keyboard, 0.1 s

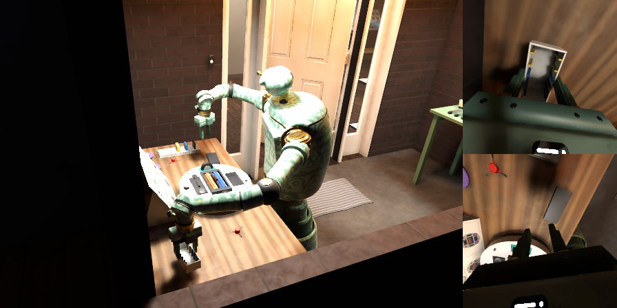R -123 840 1715, 0 100 -1, 67 1 74, 36. L -141 953 959, 0 100 -1, 86 0 51, 57. Base. Camera 1022, 1 49 87, 100 -3 0

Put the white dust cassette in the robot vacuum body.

L> r19 w1 x10
